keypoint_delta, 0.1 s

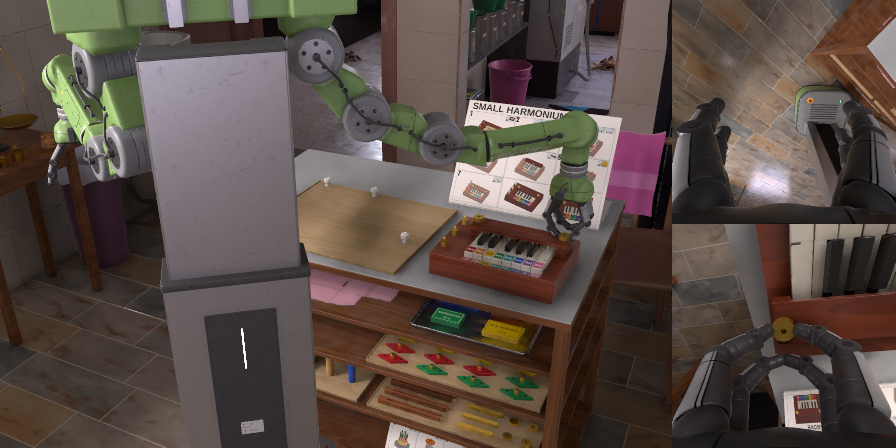R 512 822 1554, 3 100 6, -83 0 56, 19, tips 19 -17 146, 18 17 146, -18 4 141, -18 -5 141. L -649 704 1703, 0 100 0, 99 0 16, 126, tips 18 74 147, 18 -74 147, -18 -74 147, -18 74 147. Base. Camera 1715, -2 45 89, 100 4 0

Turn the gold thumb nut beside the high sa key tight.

R501499497486500493529501492t500529484i500463478m500477486r500524485 L500500500 B500500500
